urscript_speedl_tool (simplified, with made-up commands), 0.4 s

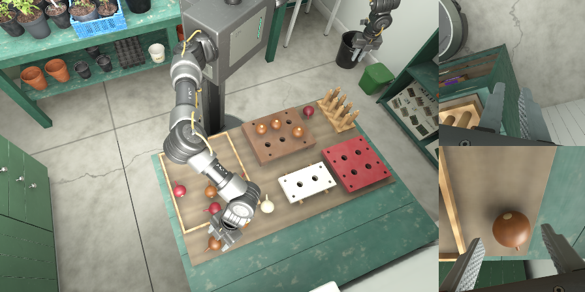R -7 995 159, -27 94 -22, 63 0 -78, 69. L 653 900 967, 0 100 0, 99 0 -14, 19. Base. Camera 1068, 0 88 48, 100 0 0

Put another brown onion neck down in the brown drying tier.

right: speedl(in_tool([0.001, 0.000, 0.066, 0.00, 0.00, -0.01]), a=5)
right: rq_move(95)
left: speedl(in_tool([0.000, 0.000, 0.000, 0.00, 0.00, 0.00]), a=5)
left: rq_move(212)
set_base([0.000, 0.000, 0.000])
